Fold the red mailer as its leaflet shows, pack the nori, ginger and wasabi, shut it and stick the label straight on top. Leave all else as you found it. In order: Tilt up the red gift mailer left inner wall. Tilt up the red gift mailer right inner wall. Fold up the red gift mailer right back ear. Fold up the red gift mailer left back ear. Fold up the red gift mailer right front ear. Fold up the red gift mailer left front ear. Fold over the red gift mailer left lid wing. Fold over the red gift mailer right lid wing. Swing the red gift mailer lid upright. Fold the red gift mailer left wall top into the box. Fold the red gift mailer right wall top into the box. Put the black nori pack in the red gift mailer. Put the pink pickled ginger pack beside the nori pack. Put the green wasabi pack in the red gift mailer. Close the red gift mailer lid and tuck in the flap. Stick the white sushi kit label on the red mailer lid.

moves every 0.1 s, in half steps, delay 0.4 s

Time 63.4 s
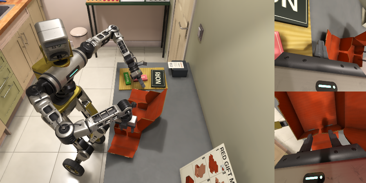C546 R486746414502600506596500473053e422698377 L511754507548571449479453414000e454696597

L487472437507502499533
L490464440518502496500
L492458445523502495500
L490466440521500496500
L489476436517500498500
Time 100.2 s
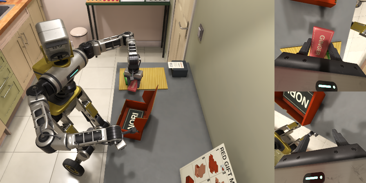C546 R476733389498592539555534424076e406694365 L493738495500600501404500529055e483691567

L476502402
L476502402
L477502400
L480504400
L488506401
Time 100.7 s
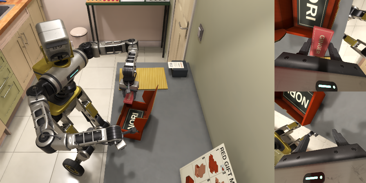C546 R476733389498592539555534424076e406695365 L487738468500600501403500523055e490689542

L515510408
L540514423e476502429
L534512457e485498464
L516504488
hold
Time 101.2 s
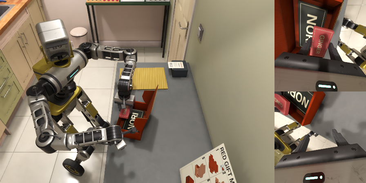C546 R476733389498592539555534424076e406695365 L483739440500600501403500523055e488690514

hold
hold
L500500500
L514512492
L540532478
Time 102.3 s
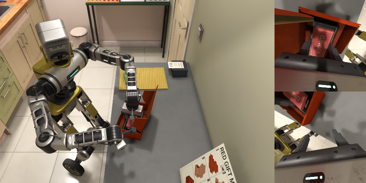C546 R476733389498592539555534424076e406694365 L494747429500600500403500523055e484693500

L500516500500500500511
hold
hold
hold
hold
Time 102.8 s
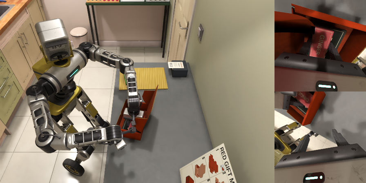C546 R475733389498592539555533424076e406694365 L495757429500600499403500523056e483699500

hold
L500484500
L500450500
Re500502500 L500424500e503454500
L500418500
L480434511
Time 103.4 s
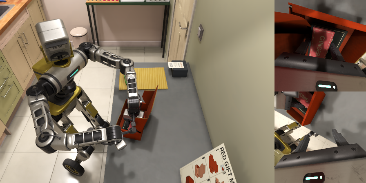C546 R476733389498592539555534424076e406694365 L495758429500600499403500523066e483699500

L444458528
L429474551
L440482571
L468490585e523490580
L499498595501500501500
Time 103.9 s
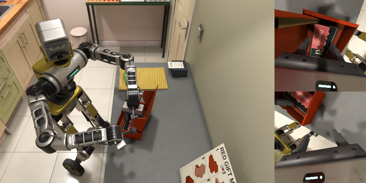C546 R476733389498592539555534424076e406695365 L494742430500600499403500523067e484690501

L519500601
L526502603
L526502603
L524502601
L523502600
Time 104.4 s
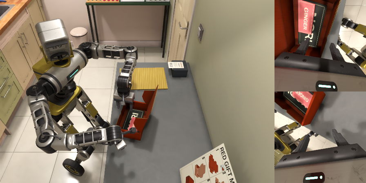C546 R476733389498592539555534424076e406695365 L482737449501600499403501523067e490688521

L523502600
L519504601501496501497e471500597
L506508602501490501500e462498597
L493512600501484499497
L483518599501478499500
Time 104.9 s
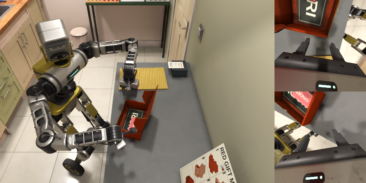C546 R476733389498592539555534424076e406695365 L488738477500600499403500523067e489691549

L476520597501474501497
L475520598501474501500
L475518598500474500497
L475518598500474500500
L475520598501474501497
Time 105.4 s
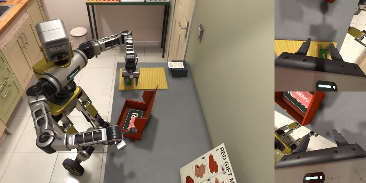C546 R476733389498592539555534424076e406695365 L489740504501600499401501512061e477692575

L475520598501474501500
L481514576500480500497
L491506537500490500500
hold
hold
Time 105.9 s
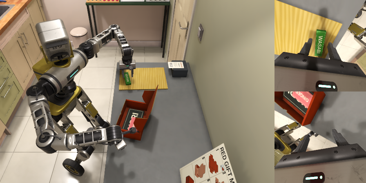C546 R476733389498592539555534424076e406695365 L482746531500600499401500487052e453693598

hold
L504524493503502500500
L507548487
L506544489
L502528496
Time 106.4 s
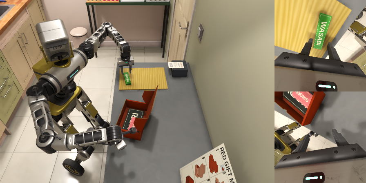C546 R476733389498592539555534424076e406695365 L479748541500600499403500478049e442692603

L500520500
L500518500
L500512500
hold
hold
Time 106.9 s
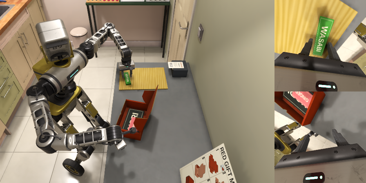C546 R476733389498592539555534424076e406695365 L480756539500600501402500479049e445692601

L500500500500500500497
L500500500500500500496
L500500500500500500497
hold
L500500500500500500497
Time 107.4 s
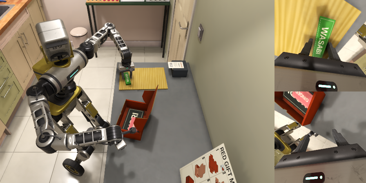C546 R476733389498592539555534424076e406695365 L480759539500600500402500479049e446693601

hold
L500500500500500500497
hold
L500500500500500500497
hold
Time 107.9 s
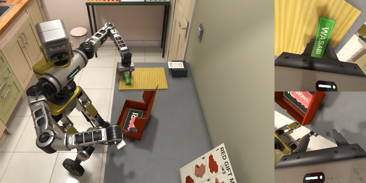C546 R476733389498592539555534424076e406695365 L480759539500600500402500479040e446693601

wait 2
L502462496500502500500
L505428485500504500500
L514432454500514500500
L523454423500522500500
L529468406500528500500e602500433
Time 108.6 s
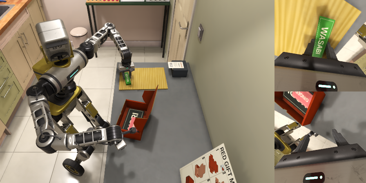C546 R476733389498592539555534424076e406695365 L480758539500600501402500479036e446693601

L529474400500528500500e600494422
Re499498499 L529478400500528500500e590492415
L529478400500530500500
L527478400500528500500
L520482399500524500500
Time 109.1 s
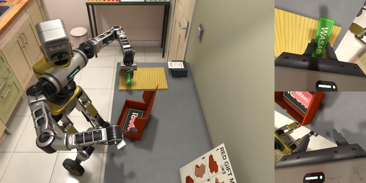C546 R476733389498592539555534424076e406695365 L485743522500600501400500496036e461693592

L506490395499516499500
L491496395499508499500
L479500396e531492402
L474502397e522490402
L474504397
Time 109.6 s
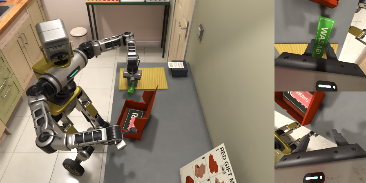C546 R476733389498592539555534424076e406694365 L492738494500600501402499521036e482691567

L477506398
L491512398497502500500
L505518407
L510514444
L505506482500500500500
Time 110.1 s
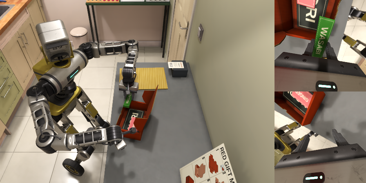C546 R476733389498592539555534424076e406695365 L487739466500600501403500523036e490690540

hold
hold
hold
hold
L501528501499498499500
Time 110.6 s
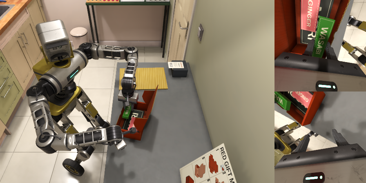C546 R476733389498592539555534424076e406695365 L487741450500600501403500524036e490691521

L503558500
L503572500
L501566499e499526501
L500548500
L500526500
L500510500
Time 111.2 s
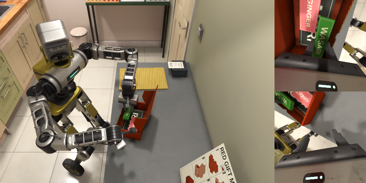C546 R476733389498592539555534424076e406695365 L487747450500600500403500523036e490695522

L500508500499500501511
hold
hold
hold
L500494500
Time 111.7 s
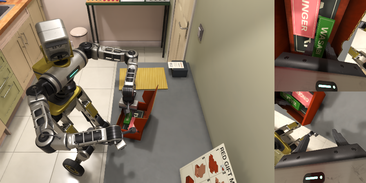C546 R475733389498592539555534424076e406694365 L487757450501600500403501523036e490699522

L500466500
L500434500
L500420500
L497420503501500499517
L490420518499500493500
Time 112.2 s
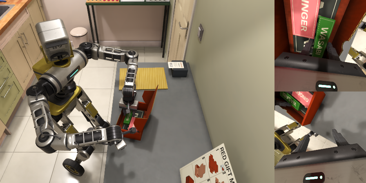C546 R476733389498592539555534424076e406694365 L487757450500600500403500523047e490699522

L484416532496500487509e501446530
L498408527495500477500
L514402509494500470500
L523400501492500469500
L524398499494500467497
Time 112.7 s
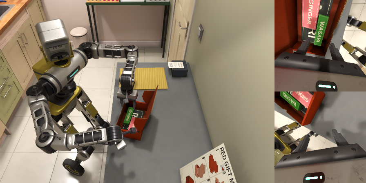C546 R476733389498592539555534424076e406694365 L486736453504600499403504523064e490690524

L527398499492500466496e481428507
L527402494492500469497e474422508
L539418480494500473500e476440492
L552438459495500480500
L564468437497500489500
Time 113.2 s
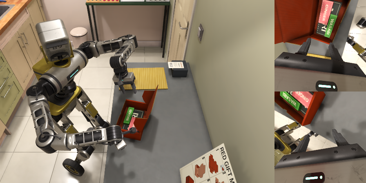C546 R476733389498592539555534424076e406695365 L490709455532595493408532522058e488674528

L570492425
L571504421
L570504423
L566504424
L561504428
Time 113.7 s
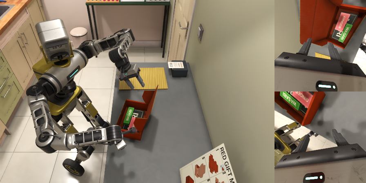C546 R476733389498592539555534424076e406694365 L503692445548587489416550520056e483661523

L542504452
L519504479
hold
hold
hold
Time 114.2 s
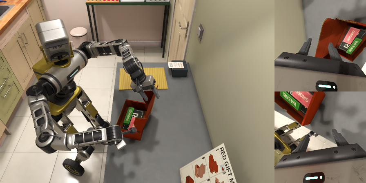C546 R476733389498592539555534424076e406694365 L521692425548587489415549520056e477665500

hold
R507506513502488490504 L490524501
R513512526505478482509 L477544502500502503484e518510522
R516514532506474478500 L464542506503502511500
R516514532506474478504 L456524509505500520500
R515516530505474479500 L467512506504500516500
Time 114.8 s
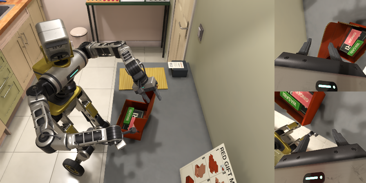C546 R476733389498592539555534424076e406694365 L522693424549587489416550520056e476665496

R515514530505474479505
R516514532506474480500
R516514532506474480504
R518514530506476478500
R515514530506476478506
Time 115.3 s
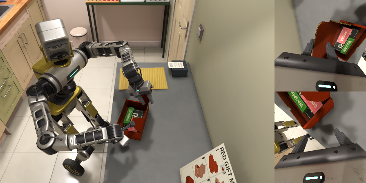C546 R480737397506590544577524440089e405699365 L514700425540591490412542521040e478667499

R515516530505474479500
R515518530505474479500
R513526526505482485500
R508532520503490492500
R504522510
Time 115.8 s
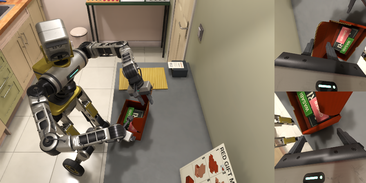C546 R484741405512585551592510462104e407704367 L514701425540591490411541521040e478668499

R501518504499498499500
hold
hold
hold
hold
